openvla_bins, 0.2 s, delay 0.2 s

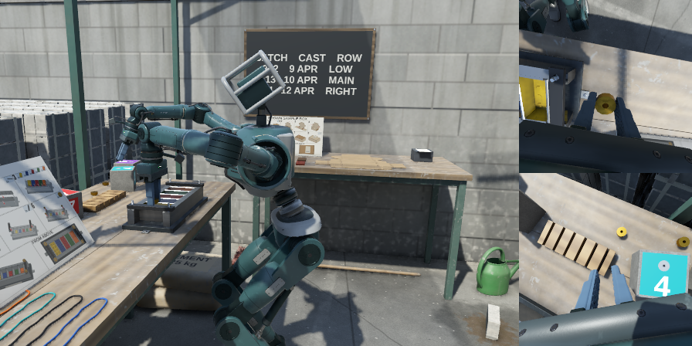R -597 -67 1710, -38 92 0, -48 -20 85, 20. L -325 83 1230, -1 98 21, -22 21 -95, 29. Base. Camera 475, 2 -98 -21

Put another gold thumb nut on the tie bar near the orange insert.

107 139 129 126 177 151 48 128 128 128 128 128 128 1 128 128 128
